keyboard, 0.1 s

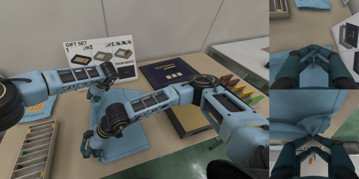R -187 486 140, -60 77 -20, 30 -1 -95, 0, tips 18 -11 128, 19 5 126, -19 5 127, -19 -5 127. L -226 459 394, -55 82 17, -2 -21 98, 0, tips 19 3 130, 19 -5 132, -19 -9 128, -19 8 128. Base. Head -17 46. Camera 553, 0 72 69, 100 0 0

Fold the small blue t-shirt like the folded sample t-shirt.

R> a3 r1 w2 L> a5 r6 s1 q2 j2
